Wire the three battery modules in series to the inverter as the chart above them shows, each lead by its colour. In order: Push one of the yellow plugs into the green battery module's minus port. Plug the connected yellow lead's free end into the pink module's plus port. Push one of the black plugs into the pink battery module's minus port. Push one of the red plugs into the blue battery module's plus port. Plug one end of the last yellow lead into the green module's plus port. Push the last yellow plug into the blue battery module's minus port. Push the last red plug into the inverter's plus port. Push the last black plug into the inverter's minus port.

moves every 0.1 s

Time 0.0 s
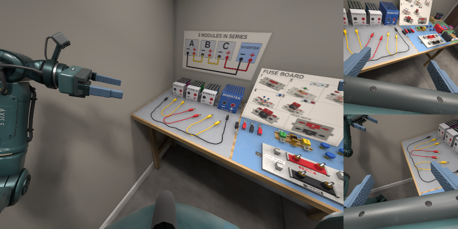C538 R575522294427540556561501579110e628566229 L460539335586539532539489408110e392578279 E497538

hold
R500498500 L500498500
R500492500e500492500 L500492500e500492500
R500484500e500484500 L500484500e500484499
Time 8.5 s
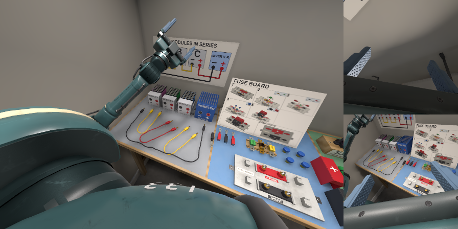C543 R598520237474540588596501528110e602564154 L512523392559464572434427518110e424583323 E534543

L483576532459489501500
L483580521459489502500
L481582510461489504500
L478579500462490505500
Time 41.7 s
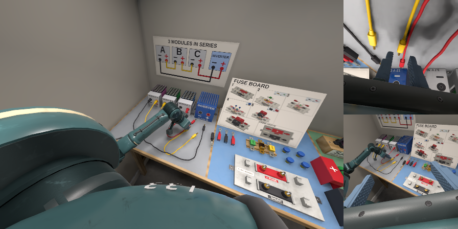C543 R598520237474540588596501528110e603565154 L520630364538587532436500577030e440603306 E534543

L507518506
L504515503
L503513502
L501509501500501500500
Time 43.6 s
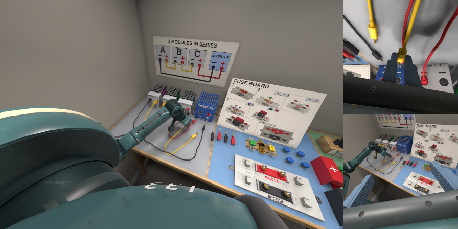C543 R598520237474540588596501528110e602565154 L522625366539587532437500578014e442602309 E534543

L484466517500492500500
L471482531500486500500
L463495538500483500500
L461499540500483500500
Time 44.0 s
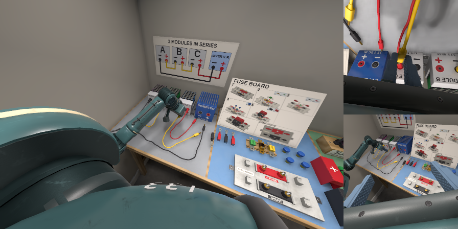C543 R598520237474540588596501528110e603565154 L510618379532587538423500564014e440599313 E534543

L462500540500482500500
L463501540500482500500
L468507536500485500500
L476514531500488500500
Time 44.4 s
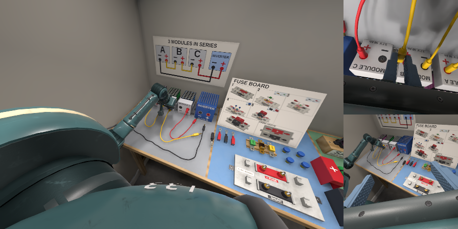C543 R598520237474540588596501528110e602565154 L497619393523587544411500546014e438596316 E534543

L488515523500493500500
L499513515
L503507507
L502503502
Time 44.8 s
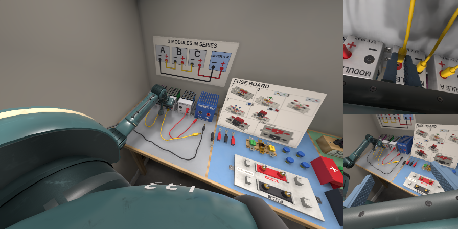C543 R598520237474540588596501528110e602565154 L494624401520587545409500541014e440595317 E534543

hold
hold
L502500504501499500500
L503501508
L504500510
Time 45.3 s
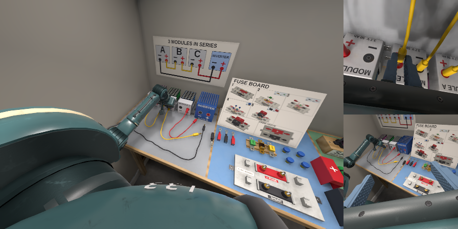C543 R598520237474540588596501528110e602565154 L495625403520586546408500540014e442595318 E534543

L504500511
L505499512501500500500
L506500513502500499500
L506500514503500499500
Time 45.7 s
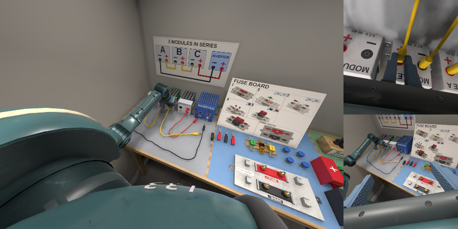C543 R598520237474539588596501528110e603565154 L497625407520586546408500540014e445593321 E534543

L506499514
L505499512503500499500
hold
hold
L502499504502500499500
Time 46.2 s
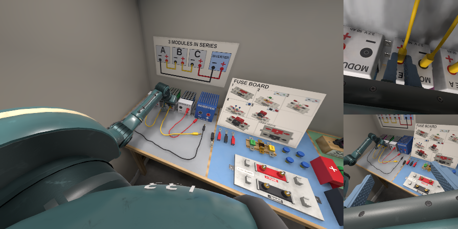C543 R598520237474539588596501528110e603565155 L498625409519587546408499540014e447592323 E534543

L500499499501500499500
L500499498
hold
hold
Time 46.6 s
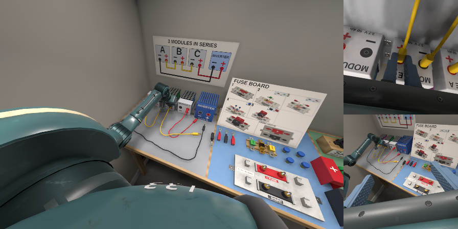C543 R598520237474540588596501528110e603565154 L497625408520586547408499540014e446593321 E534543

L501499498500500500500
hold
L500499498500500500516
hold
hold
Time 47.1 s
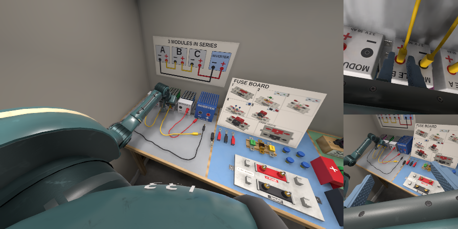C543 R598520237474540588596501528110e602565154 L497624407520586547408499540029e446593321 E534543

hold
L500499499
L501492492500503500500
L502485485500506500500
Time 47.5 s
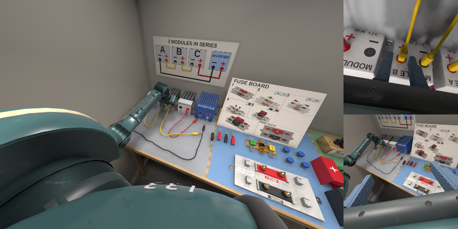C543 R598520237474540588596501528110e602565154 L497622405521586546409499542030e445593321 E534543

L507488479499512500500
L514495476499517500500
L518500474500519500500
L518501474500520500500
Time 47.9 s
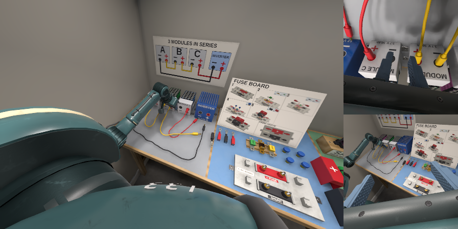C543 R598520237474540588596501528110e602565154 L502620396530586541420500560030e441594319 E534543

L518500474500520500500
L518500474500520500500
L518500474500520500500
L518500473500520500500
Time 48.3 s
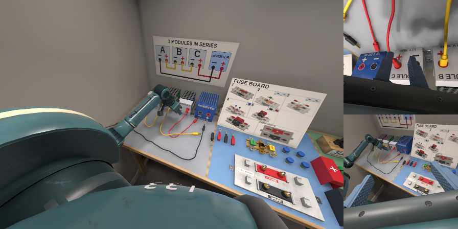C543 R598520237474540588596501528110e602565154 L511620384542586529444500583030e438595317 E534543

L518500473500520500500
L517500474500520501500
L517500474500520501500
L517500473500520500500
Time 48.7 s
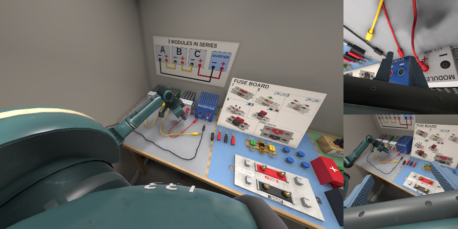C543 R598520237474540588596501528110e602565154 L518620372547587515470499595030e438595317 E534543

L517500473500520500500
L517501473500519500500
L517505474499519500500
L517510477499517500500
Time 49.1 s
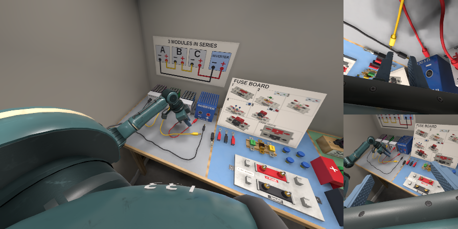C543 R598520237474540588596501528110e602565154 L525621361550587501498500600030e440595318 E534543

L513515486500511500500
L509519494
L504514498500501500500
hold
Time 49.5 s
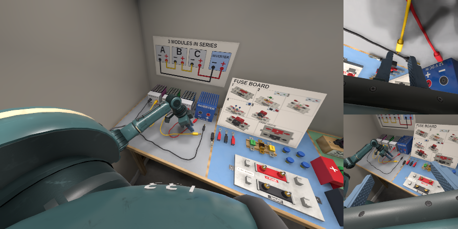C543 R598520237474540588596501528110e602565154 L528627358550587497505500600030e442596317 E534543

hold
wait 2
L506507499500499500500
L511514497500498500500
L512517496500498500500
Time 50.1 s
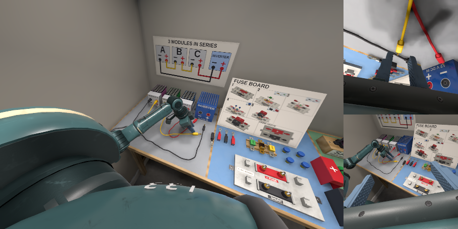C543 R598520237474540588596501528110e603565154 L530630358550587498504500600030e444597316 E534543

L510516497500498500500
L506514499
L503512499
L501507500
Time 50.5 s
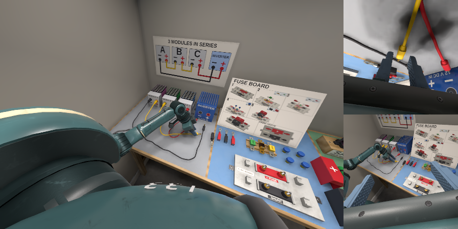C543 R598520237474540588596501528110e602565154 L533635357550587499502500600030e446599314 E534543

hold
L500500500
hold
L501501500
L503504500
L505507500
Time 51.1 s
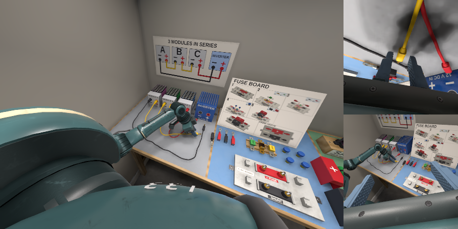C543 R598520237474540588596501528110e602565154 L534637357550587499502500600030e447599314 E534543

L504506500
hold
hold
L500500500500500500470
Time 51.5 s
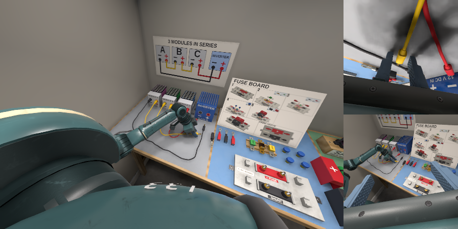C543 R598520237474540588596501528110e602565154 L535639357550587499502500600030e448599314 E534543

hold
hold
hold
hold
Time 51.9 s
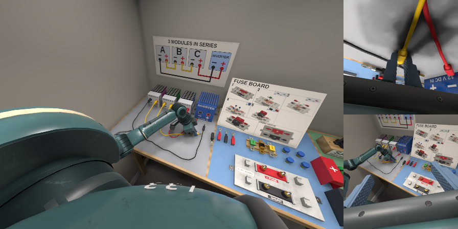C543 R598520237474540588596501528110e602565154 L535639357550587499502500600014e448599314 E534543

hold
L500497499
L500486499
L500473500e502497505
L500460501
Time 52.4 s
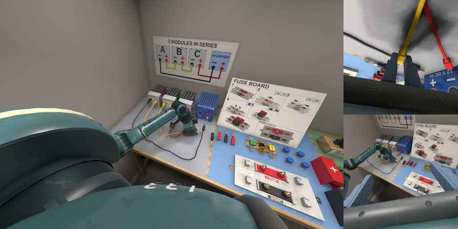C543 R598520237474540588596501528110e603565154 L535633357550587499502500600014e448599315 E534543

L499455502500498500500
L494465508500492500500
L489481514499486500500
L486493518499483500500
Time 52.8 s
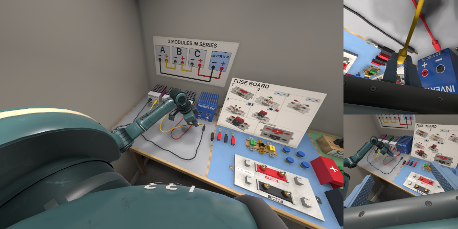C543 R598520237474540588596501528110e603564154 L533619360550587504491500600014e447596318 E534543

L486498518500482500500
L486500518500481500500
L486500519500481500500
L486500519500482500500
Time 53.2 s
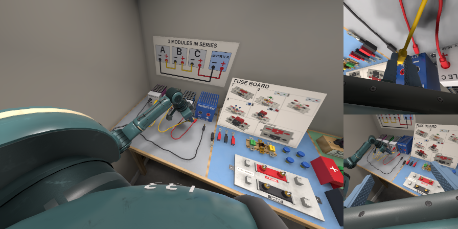C543 R598520237474540588596501528110e603564154 L527618368547587517465500594014e445597317 E534543

L485500518500482500500
L485500518500482500500
L485500518500481500500
L485500518500481500500
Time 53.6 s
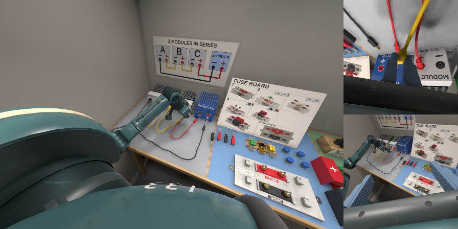C543 R598520237474540588596501528110e603564154 L521618376540587529441500581014e444597316 E534543

L485500518500482500500
L485500518500482500500
L485500518500482500500
L485500517501482500500
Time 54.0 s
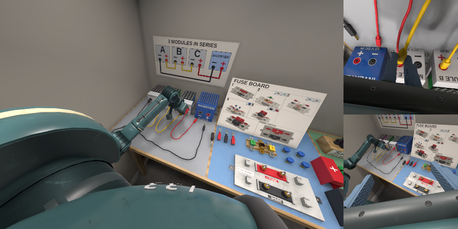C543 R598520237474540588596501528110e603564154 L515618382532587538424500565014e445598316 E534543

L485501517501482500500
L487508517500484500500
L491514517500487500500
L498515515500492500500
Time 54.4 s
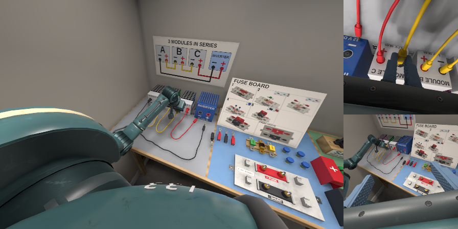C543 R598520237474540588596501528110e603564154 L509621391521586546409500542014e447598316 E534543

L503513512
L503507507
L501502502
hold
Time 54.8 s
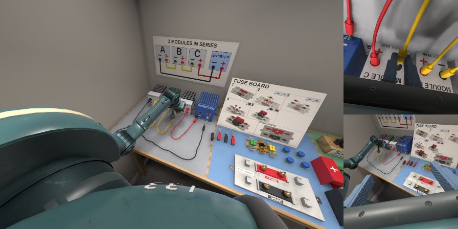C543 R598520237474540588596501528110e603564154 L510625394520586546408500540014e450598316 E534543

hold
hold
L500501501501500499500
L501502503503500498500
L502501506503500498500
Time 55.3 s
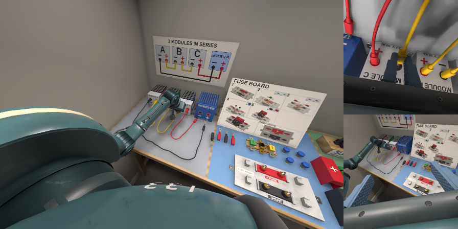C543 R598520237474540588596501528110e603564154 L510625394521585548408500540014e449598316 E534543

L504501507502500499500
L504500509
L504500509
hold
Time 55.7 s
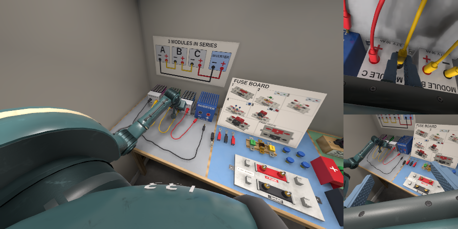C543 R598520237474540588596501528110e603564154 L511626398522584549408500540014e451597317 E534543

hold
L501499501
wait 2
L503499506502500499500
L505499511
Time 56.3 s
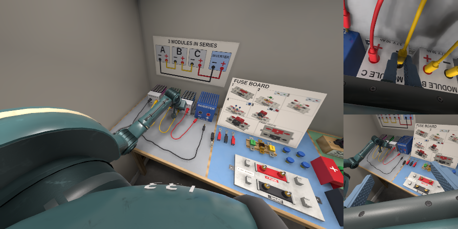C543 R598520237474540588596501528110e603564154 L512626399522584549408500540014e452597318 E534543

L507499514503500499500
L507499514
L506499513503500498500
L505499511
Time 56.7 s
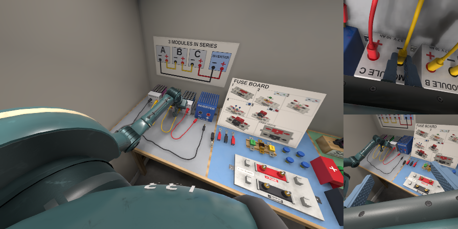C543 R598520237474539588596501528110e603565155 L514626402521584550408500540014e455595320 E534543

hold
hold
L502499503502500499500
L500499499500500499500
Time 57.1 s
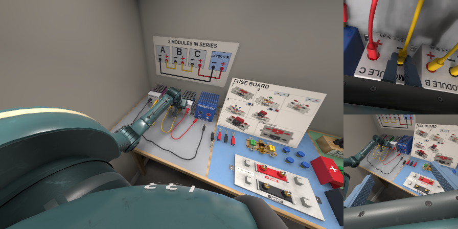C543 R598520237474540588596501528110e603564154 L513626402522584550408500540014e454595319 E534543

L500499498
hold
hold
hold
L500499498500501500516
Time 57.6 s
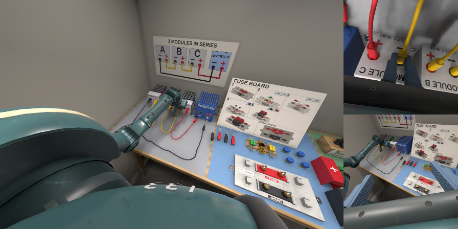C543 R598520237474540588596501528110e603564154 L513626402522584549408501540014e454595319 E534543

hold
hold
hold
L499499500
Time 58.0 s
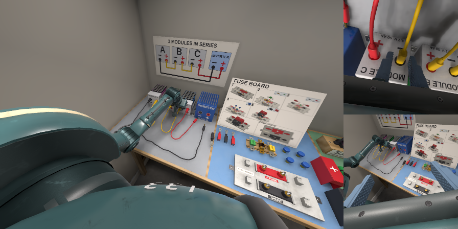C543 R598520237474540588596501528110e603564154 L513626401522584549409501540030e453596319 E534543

L498490495
L500482487500501500500
L513485478500505501500
L527492471499510501500
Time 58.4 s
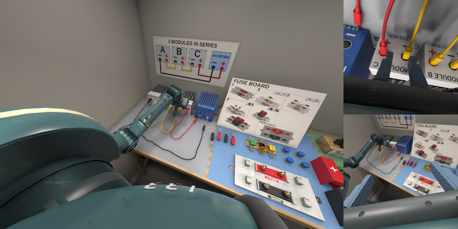C543 R598520237474540588596501528110e603564154 L515620396523584549410500543030e453596318 E534543

L535498467498513501500
L536501468499513501500
L534507472499512501500
L530513479499510501500
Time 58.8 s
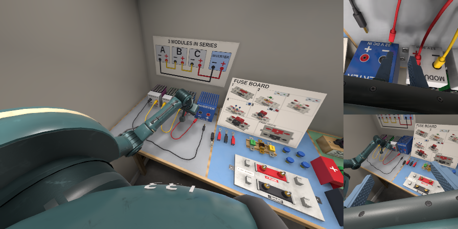C543 R598520237474540588596501528110e603564154 L531621382531586541420500560030e457598316 E534543

L520517490499506501500
L509517499
L502510502
L500504501
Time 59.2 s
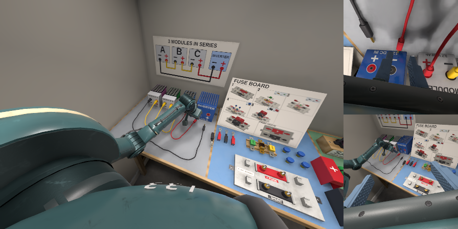C543 R598520237474540588596501528110e603564154 L534627381532586540422500563030e460599315 E534543

hold
hold
L504509503
L509518507500499500500
L509520507
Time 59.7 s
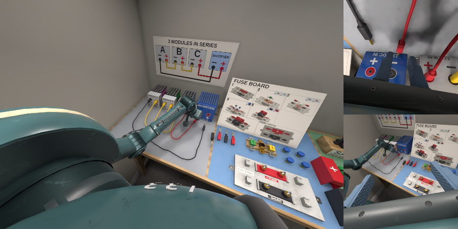C543 R598520237474540588596501528110e603564154 L536631382532586540422500562030e462599315 E534543

L506517505
L503515503
L502513503
L501508502
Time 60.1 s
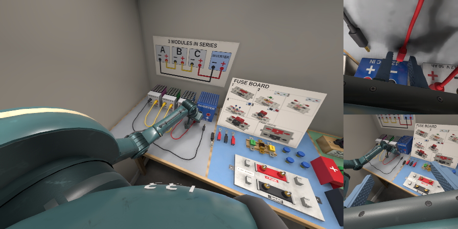C543 R598520237474540588596501528110e603564154 L538637384532586540422500562030e464599314 E534543

hold
hold
L499499499
L499499498500500500470
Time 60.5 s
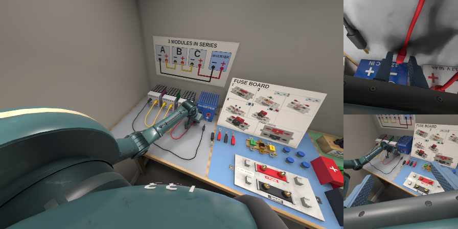C543 R598520237474540588596501528110e603564154 L538638384532586540422500562030e464599314 E534543

hold
hold
hold
hold
hold
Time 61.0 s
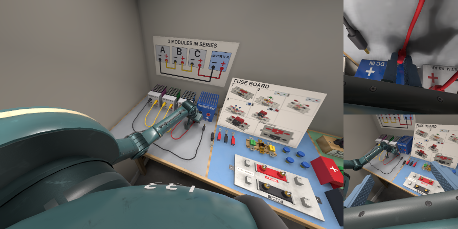C543 R598520237474540588596501528110e603564154 L538638384532586540422500562014e464599314 E534543

L499498499
L497489494
L497480488500499500500
L510476482500493500500
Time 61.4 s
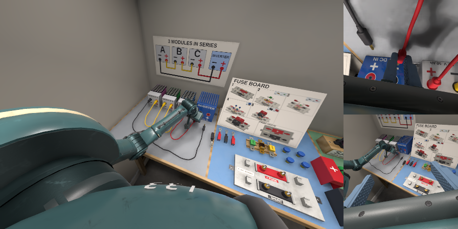C543 R598520237474540588596501528110e603564154 L537632380531586541421500561014e462599313 E534543

L525478480500487500500
L535482480499484500500
L534487483499485500500
L525493494500490500500
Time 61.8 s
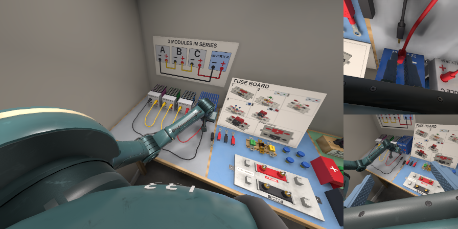C543 R598520237474540588596501528110e602564154 L550625373522586546410500543014e475598311 E534543

L516496504500495500500
L508498506
hold
hold
hold
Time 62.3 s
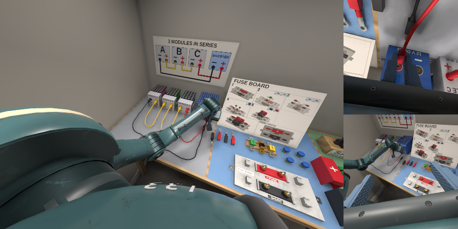C543 R598520237474540588596501528110e603564154 L553625374520586546409500540014e481596311 E534543

L501501504501500500500
L503501508502500499500
L504500510
L504499511501500500500
